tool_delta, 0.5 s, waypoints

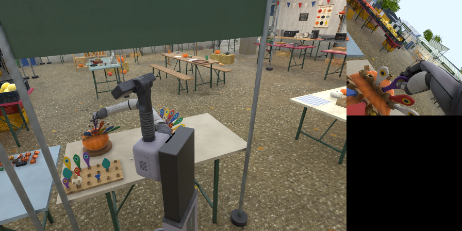R -628 678 1361, -34 91 24, -56 -40 73, 0, tips 12 32 103, 19 44 105, 5 42 105, -9 37 47. Base. Camera 936, -2 43 90, 100 5 0

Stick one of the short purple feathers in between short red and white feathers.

R500497515500500500501t501527486i497486493m499482487r500499500 B500500500
